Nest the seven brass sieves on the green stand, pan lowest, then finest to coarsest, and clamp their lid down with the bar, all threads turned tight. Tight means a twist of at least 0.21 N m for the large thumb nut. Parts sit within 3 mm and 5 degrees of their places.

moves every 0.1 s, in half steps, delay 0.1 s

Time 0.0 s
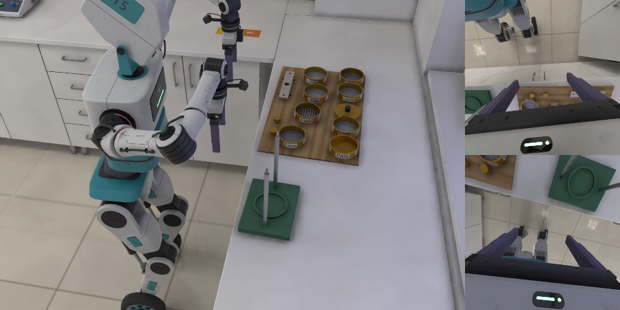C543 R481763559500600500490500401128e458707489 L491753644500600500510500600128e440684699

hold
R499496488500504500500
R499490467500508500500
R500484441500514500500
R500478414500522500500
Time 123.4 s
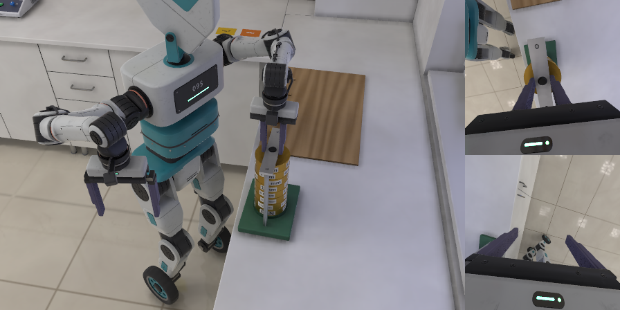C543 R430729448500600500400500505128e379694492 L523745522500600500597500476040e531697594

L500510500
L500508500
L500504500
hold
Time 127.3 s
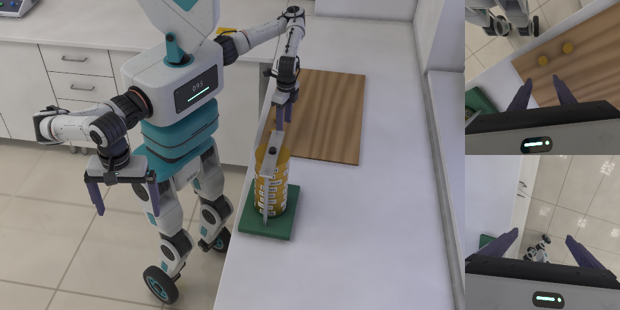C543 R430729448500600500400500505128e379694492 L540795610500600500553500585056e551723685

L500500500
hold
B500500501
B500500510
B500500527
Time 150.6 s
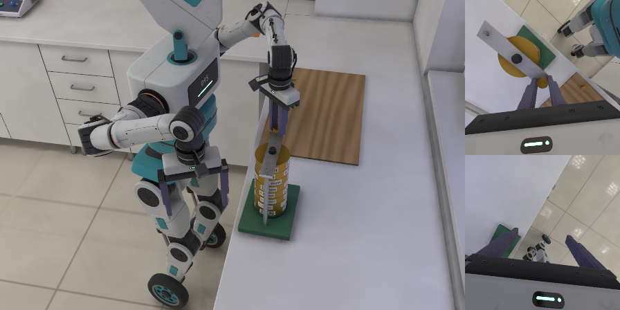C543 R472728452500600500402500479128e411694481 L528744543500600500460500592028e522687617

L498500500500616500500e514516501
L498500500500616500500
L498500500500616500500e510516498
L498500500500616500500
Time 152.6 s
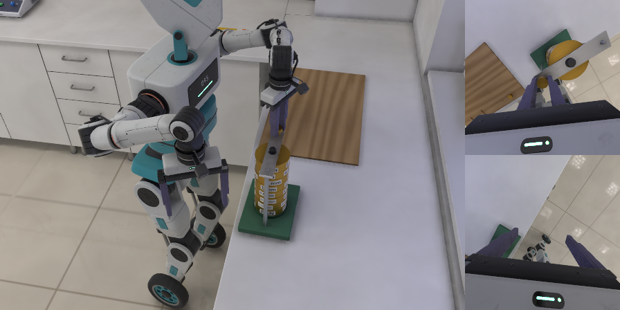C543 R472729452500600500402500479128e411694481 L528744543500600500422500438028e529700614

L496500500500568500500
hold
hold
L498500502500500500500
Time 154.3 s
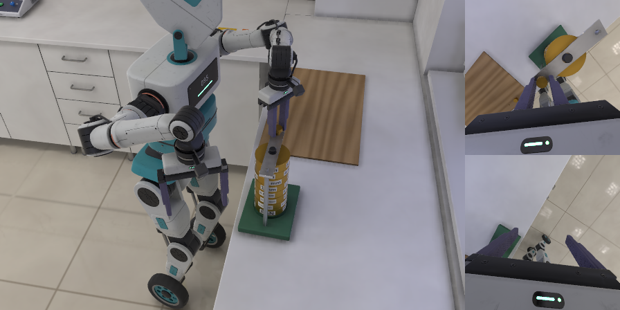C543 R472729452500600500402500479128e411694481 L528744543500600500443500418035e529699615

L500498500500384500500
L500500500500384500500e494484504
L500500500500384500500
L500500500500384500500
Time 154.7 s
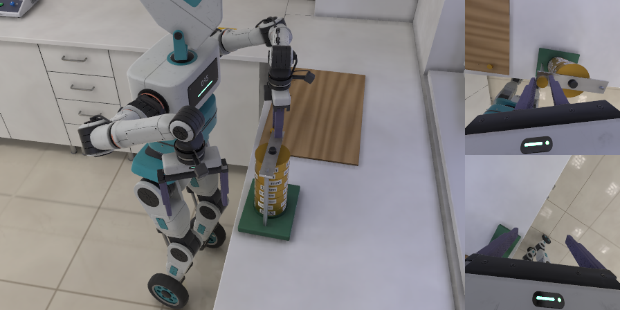C543 R472728452500600500402500479128e411694481 L528744543500600500528500404035e528696615

L500500500500384500500e492484504
L500500500500384500500
L498500502500384500500e492484504
L498500500500384500500
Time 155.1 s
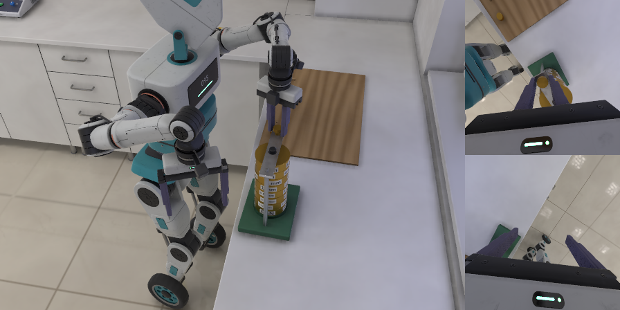C543 R472728452500600500402500479128e411694481 L528744543501600500592499462035e526692616

L500500500500384502500e488484501
L500500500500386502500
L500500500500386500500
L500500500500384500500e486480501
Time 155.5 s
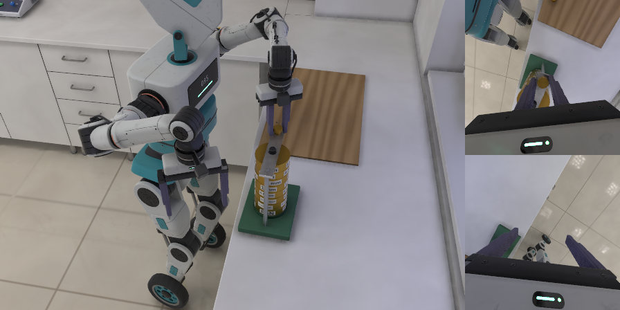C543 R472728452500600500402500479128e411694481 L528744543500600500588500547035e524690617

L500500500500384500500
L500498500500384500500
L500500500500384500500e484482501
L500500500500384500500
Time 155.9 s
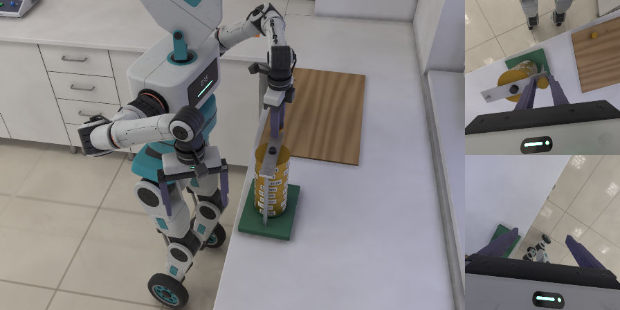C543 R472728452500600500402500479128e411694481 L528744543500600500507500600035e520685617

L500500502500384500500
L500500500498384500500
L500500500500394500479
L500500500500434500500
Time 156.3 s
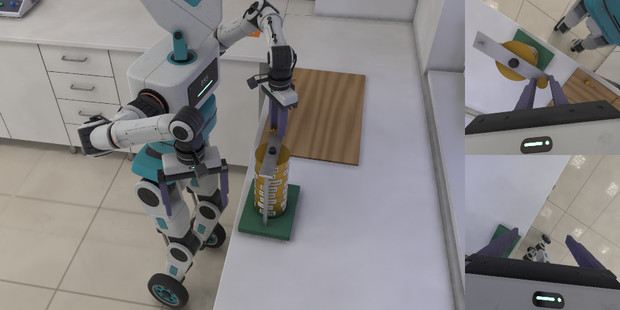C543 R472728452500600500402500479128e411694481 L528744543500600501429500570035e518683617

hold
hold
hold
hold
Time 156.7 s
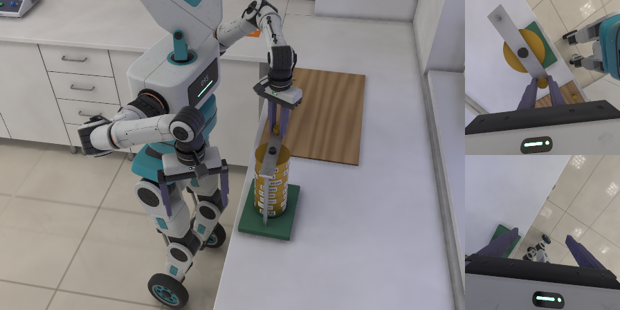C543 R472729452500600500402500479128e411694481 L528744543500600500422500563028e518682617

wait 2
L498498502500550500500
L498498502500600500500
L498498502500616500500e518518501
L500498502500616500500
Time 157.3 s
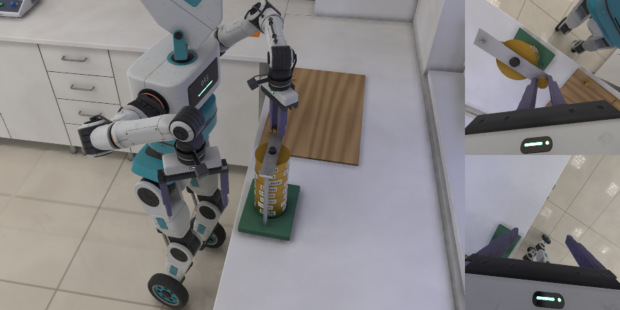C543 R472729452500600500402500479128e411694481 L528744543501600500471500596028e521685617

L500498502500616500500e516516499
L500498502500616500500
L500498500500616500500e510514496
L500498500502616500500
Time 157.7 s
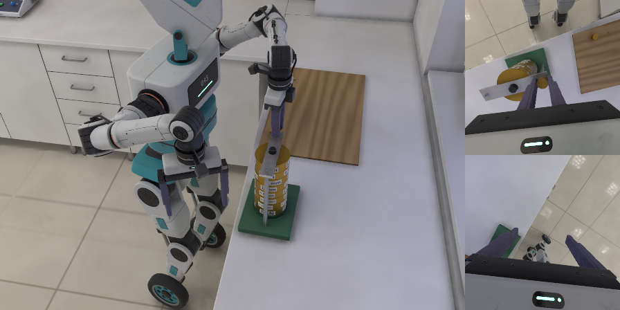C543 R472728452500600500402500479128e411694481 L528744543500600500565500576028e524689617

L498498500500614500500
L498498500500614500500e510514496
L498498500500616500500
L498498500500616500500e506512496
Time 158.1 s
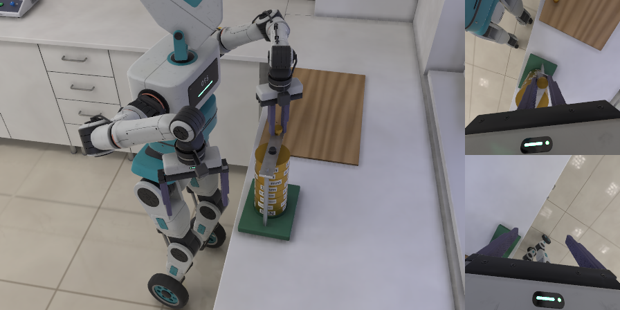C543 R472728452500600500402500479128e411694482 L528744543500600500600500509028e527693616

L498498498500616500500
L498498498500616500500
L496498500500616500500e506510496
L496498500500616500500
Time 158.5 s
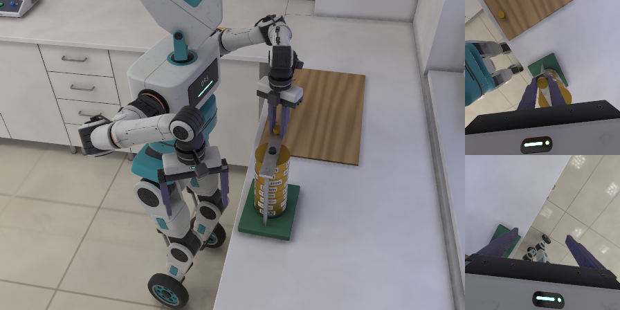C543 R472728452500600500402500479128e411694481 L528744543500600500570500428028e528696616

L496498500500618500500
L496498500500618500500e502510496
L496498500500616500500
L496498500500616500500
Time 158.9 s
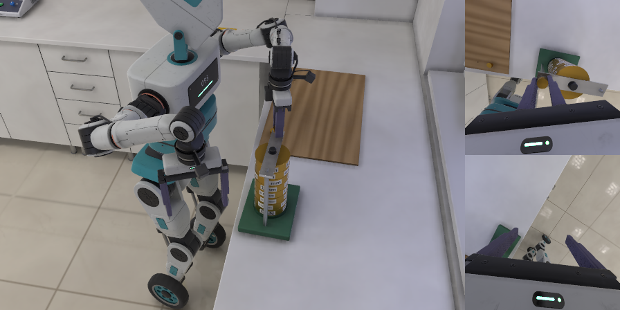C543 R472729452500600500402500479128e411694481 L528744543500600500488500401028e529699615

L496498500500616500500e500500500
L496498502500616500500e496490504
L496500502500616500500
L496500502500608500500e502506498
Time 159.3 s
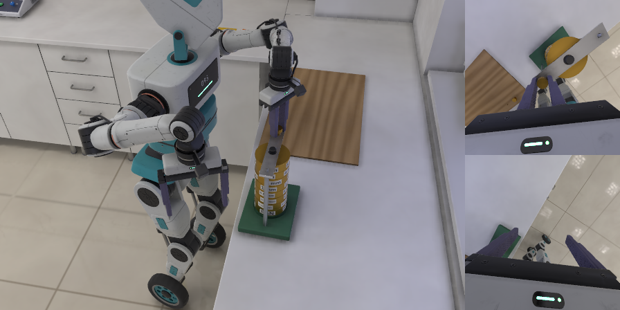C543 R472729452500600500402500479128e411694482 L528744543500600500415500447028e529700614

L496498502500568500500
hold
hold
hold
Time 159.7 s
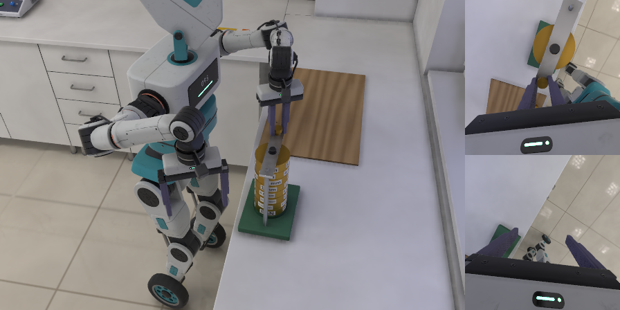C543 R472729452500600500402500479128e411694481 L528744542500600500403500475028e530700614

L496498502500500500510
L496498502500500500508
hold
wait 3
L502502500
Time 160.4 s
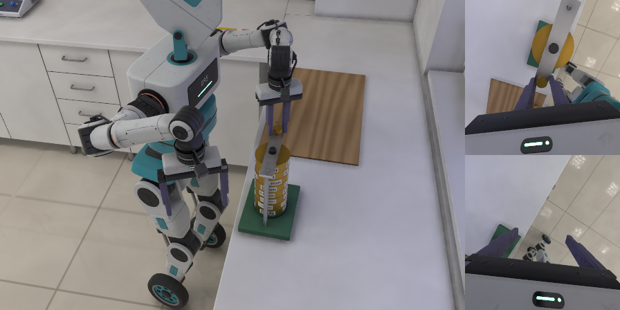C543 R472728452500600500402500479128e411694482 L528744543500600500403500475036e529700614

hold
hold
hold
L500478500
L500456506
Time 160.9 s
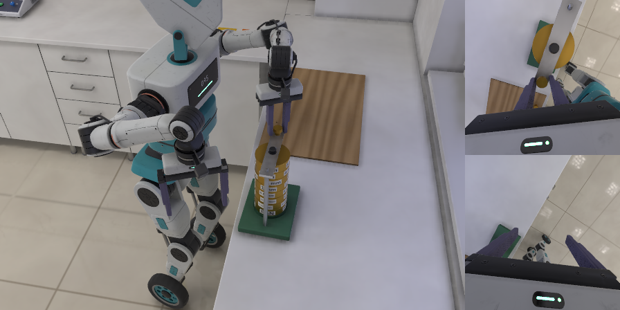C543 R472728452500600500402500479128e411694482 L528744543500600500403500475036e529699614

L500442534
L503440566e518466553
L506470596e536466594
L507508614502494500503e549486614
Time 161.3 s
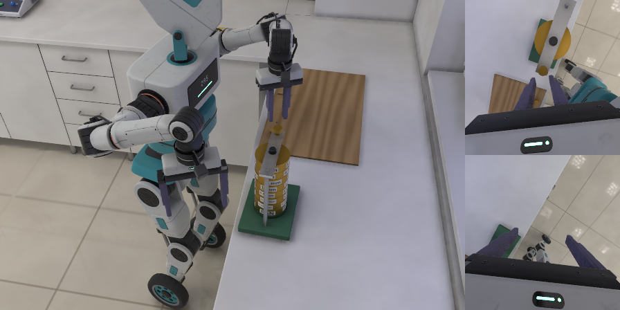C543 R472728452500600500402500479128e411694481 L528732553500600499403500475036e532692626

L505534602502466502500e545506604
L502548578502436502505e528502587
L501558564502414502500e515498577
L501562560502404502507e511502571
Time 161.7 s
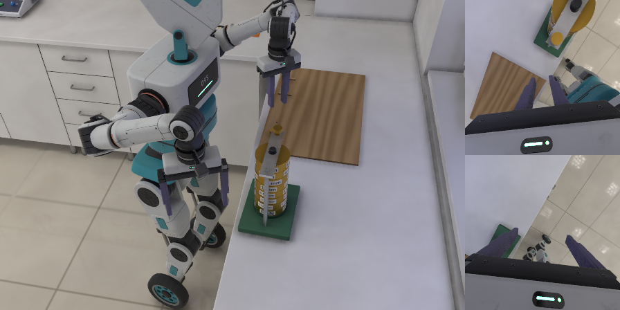C543 R472728452500600500402500479128e411694481 L529740573501600500417500444040e540693647

L503568558500402502500e511508567
L503572558500402502503e507510564
L501574558502402502500e503510562
L501574556502402500500e501512558
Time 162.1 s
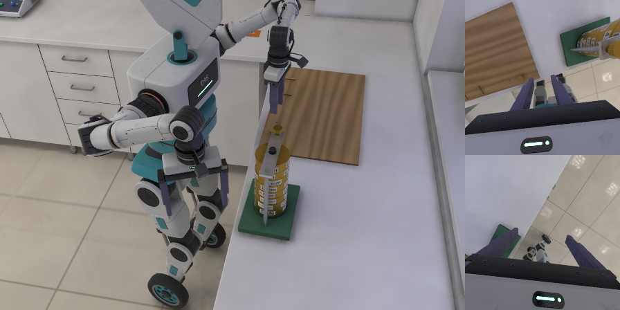C543 R472729452500600500402500479128e411694481 L530756586500600500478500402046e541695662

L501574556500402500500e499514556
L503574558500402500505e497514556
L503574558500402500500e496514550
L501574556500402502500e496518550
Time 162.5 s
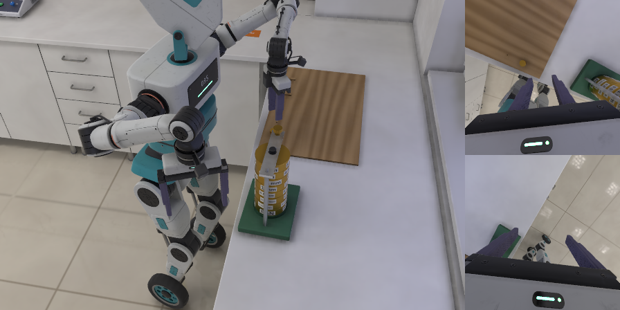C543 R472728452500600500402500479128e411694481 L530772599500600499551499414051e541698675

L501574556500402502500e494518548
L503574556502402500504
L504570550502404500500
L502566542500414500500
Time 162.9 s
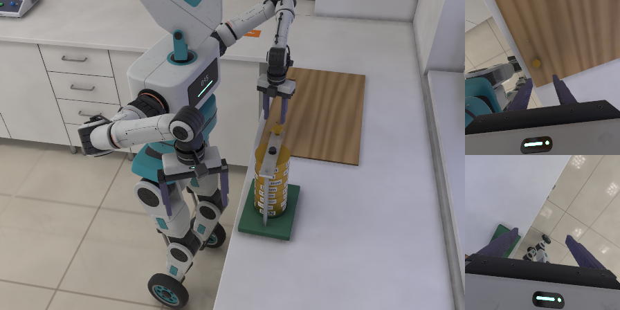C543 R472728452500600500402500479128e411694481 L531789611500600500596500473055e540703685

L501558530500448500500
L499546518500482500500
L500526506
L500508502
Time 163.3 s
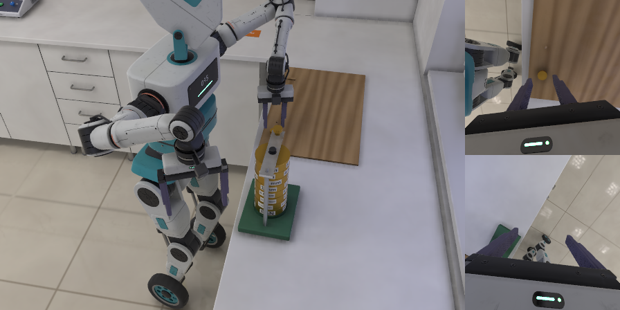C543 R472728452500600500402500479128e411694481 L531801617500600499600500505055e541708688

hold
hold
L500516502
L500532502502500500500
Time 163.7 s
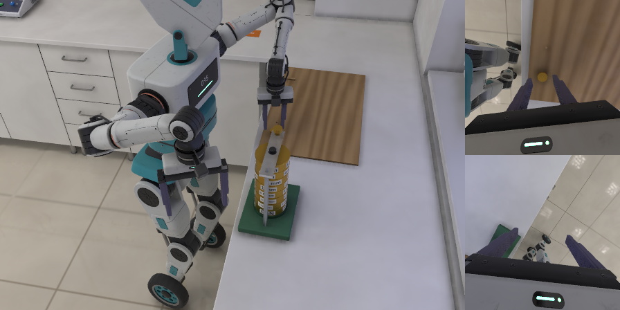C543 R472728452500600500402500479128e411694481 L531802617500600499600500505055e541709688

L500538502e512528495
L502534502
L500520502
hold
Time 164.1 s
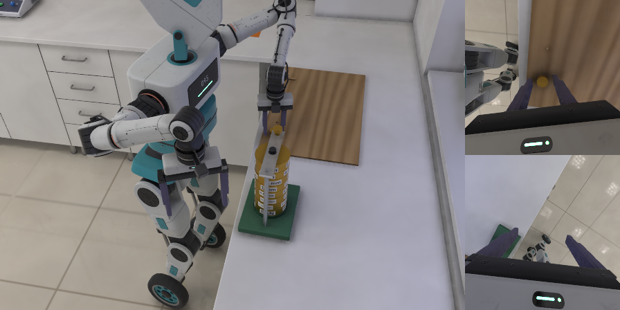C543 R472728452500600500402500479128e411694482 L531809618500600500600500505055e543713686

hold
L500500500500500500460
L502500500500500500460
L502500500500500500460
hold
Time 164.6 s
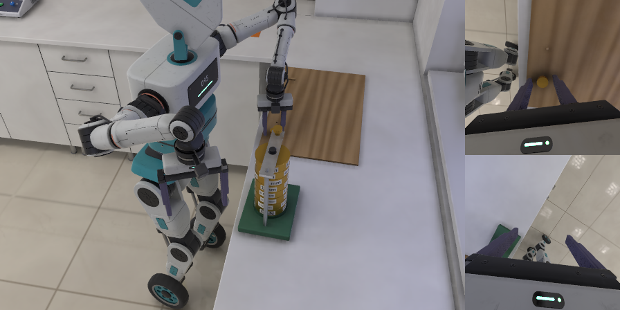C543 R472728452500600500402500479128e411694482 L531809618500600500600500505054e543713686

L500500500500500500469
hold
hold
hold
L498480500
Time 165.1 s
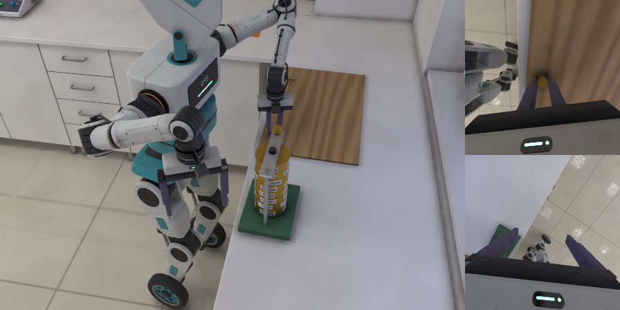C543 R472728452500600500402500479128e411694482 L531809618500600500600500505027e543713686

L498458500
L490428500
L472410497
L436432493e490460490
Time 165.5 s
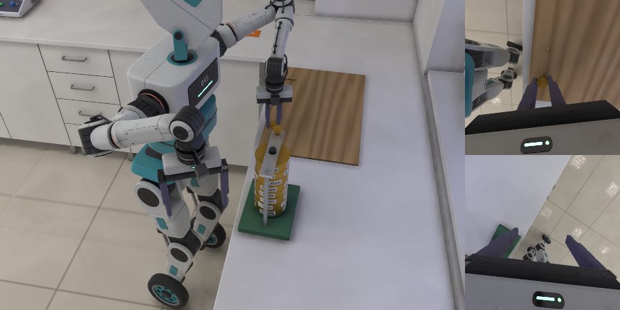C543 R472728452500600500402500479128e411694481 L528795618500600500600500505027e540708689

L410466490e500460466
L420488492e504468462
L446498494
L474502497
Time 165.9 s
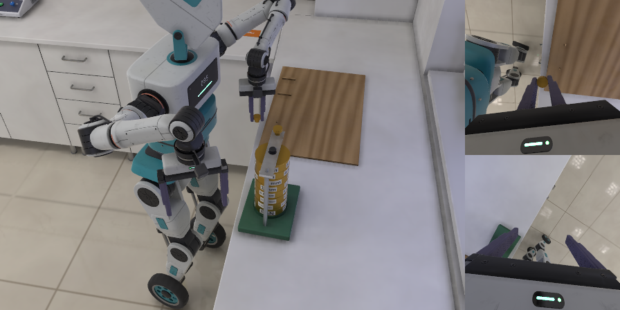C543 R472728452500600500402500479128e411694481 L512790616501600500600499505027e540701682

L492502498
hold
hold
B500500499
B500500493
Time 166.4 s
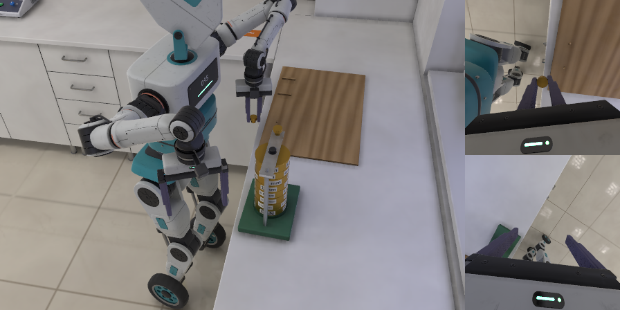C543 R472728452500600500402500479128e411694481 L511791616500600500600500505027e540701681

B500500481
B500500467
R496500498 B500500454
B500500443
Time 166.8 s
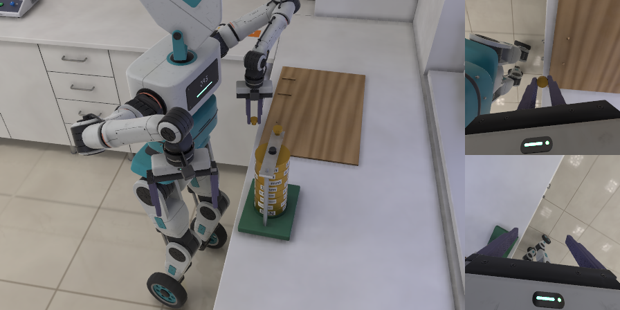C543 R457728450500600500401500488128e399694484 L512791609500600500600500495027e547701671

L500498498 B500500436
R498500500 B500500431
B500500428
B500500428
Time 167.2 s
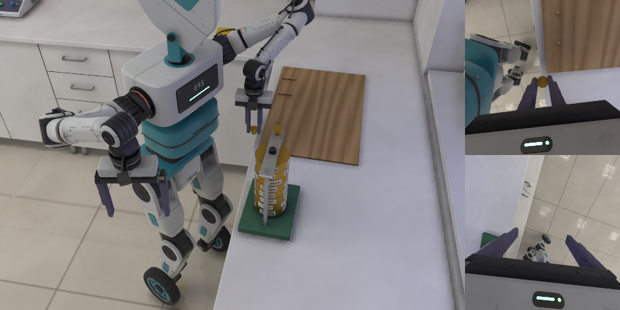C543 R427728448500600500400500506128e373694495 L511790594500600500597500477027e557701646

B500500432
B500500438
B500500446
B500500456
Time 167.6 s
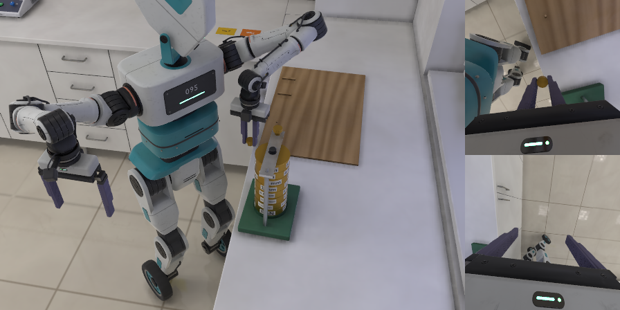C543 R395728454501600500404501526128e352695509 L506790580500600500591500458027e563701622

B500500468
R503500501 L501500502 B500500482
R504500500
L501500502
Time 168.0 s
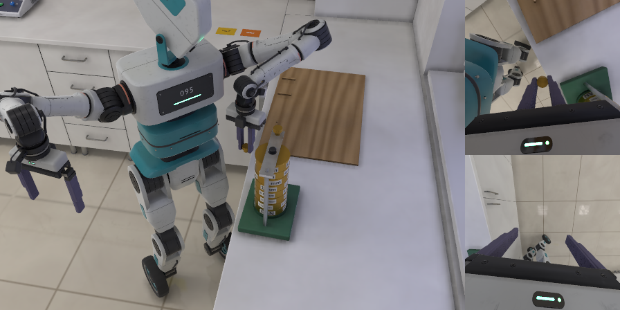C543 R382729458501600500406501535128e346694515 L503790574500600500587500450027e563701614

R502500499
hold
hold
hold
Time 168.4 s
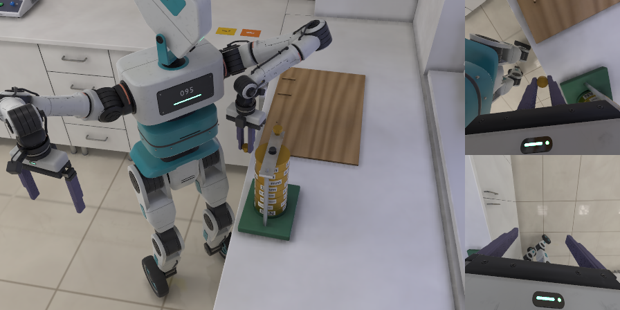C543 R383729457500600500406500534128e347694515 L504790574500600500587500451027e563701614

hold
L500488488500484500500
L498472473500464500500
L496454454500438500500
L494440437500416500500e470454476
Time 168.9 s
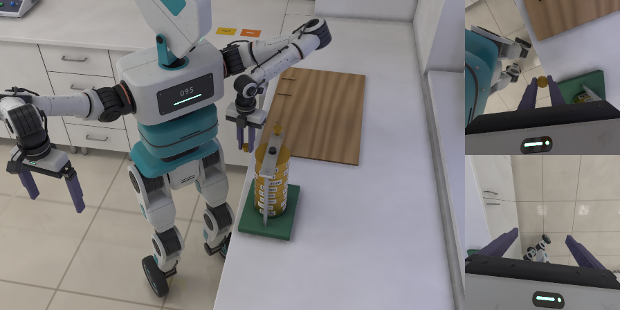C543 R383728458500600500406500534128e347694515 L503785568500600500597500476027e561697612

L494432430500408500500e462448474
L495430427500404500500e458450476
L495430427500402500500e457454477
L496430429500404500500e454454476
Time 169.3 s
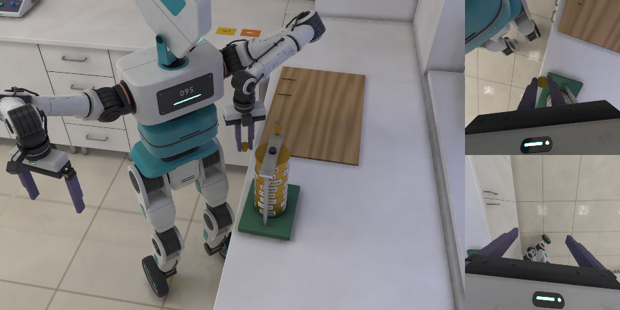C543 R383729457500600500406500534128e347694515 L502769552500600501588499548027e552686606

L496430429498404501500e449456476
L496430429497404499500e447458475
L495430427499404498500e440462472
L496432429499404498500e436466470
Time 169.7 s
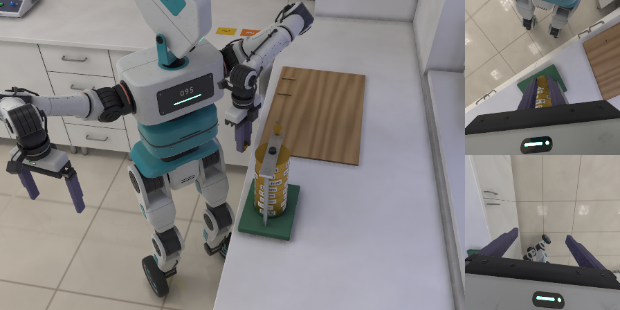C543 R383728458500600500406500534128e347694515 L501755538500600501541499591027e539677600

L500438431497402499500e449480467
L507442432497406499500e463496459
L520450426498424501500e473514449
L532458419500446500500e472524442
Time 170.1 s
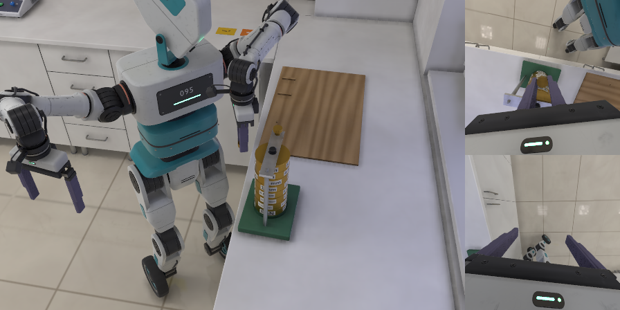C543 R383728458500600500406500534128e347694515 L502741523500600500470500596027e530675590

L555472415499470498500e473532437
L572488417e477542435
L563504436e483540450
L542514460e491528468
